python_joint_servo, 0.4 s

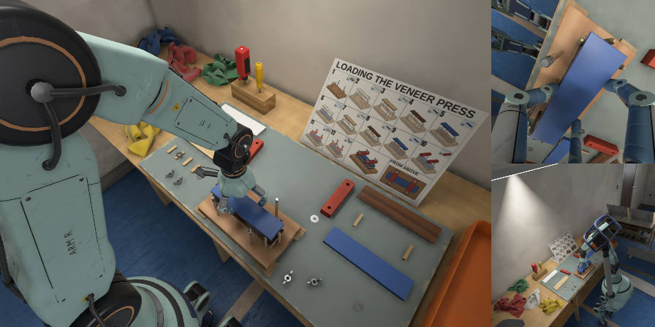R joints -1 7 132 0 32 4, 325 6 110, 0 0 -100, 100 -4 0, 82, tips 0 -34 147, 46 33 146, -46 33 146. Torso joints 262. Base. Camera 91 -270 741, 43 43 -79, 64 -76 -7
arm.servo_j([-0.017, 0.131, 2.304, -0.007, 0.560, 0.067])
arm.gripper.move(0.082)
arm.move_thumb(0.000, -0.034, 0.147)
arm.move_index(0.046, 0.033, 0.146)
arm.move_middle(-0.046, 0.033, 0.146)
torso.move(0.262)
base.move(0.000, 0.000, 0.000)

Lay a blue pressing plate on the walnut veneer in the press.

arm.servo_j([-0.019, 0.188, 2.318, -0.010, 0.489, 0.071])
arm.gripper.move(0.067)
arm.move_thumb(0.000, -0.020, 0.143)
arm.move_index(0.046, 0.026, 0.147)
arm.move_middle(-0.046, 0.027, 0.147)
